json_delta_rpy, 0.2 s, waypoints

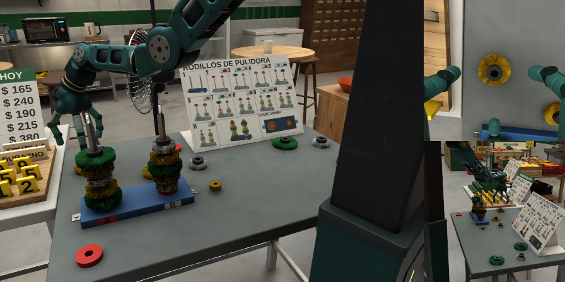R 610 205 97, 0 1 -100, -69 -72 0, 102, tips 0 -59 152, 51 30 152, -52 30 152. Base. Camera -216 447 452, 67 -61 -42, -67 -74 -2

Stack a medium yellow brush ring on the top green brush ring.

{"arm": {"position": {"x": 0.2, "y": 0.1, "z": -24.3}, "rotation": {"roll": 0.0, "pitch": -0.1, "yaw": 0.0}, "grip": 0.70, "index": {"index_x": 0.2, "index_y": 0.3, "index_z": 0.0}, "middle": {"middle_x": -1.2, "middle_y": 0.3, "middle_z": 0.0}}, "base": {"forward": 0.8, "left": 0.0, "turn_left": 0.0}}
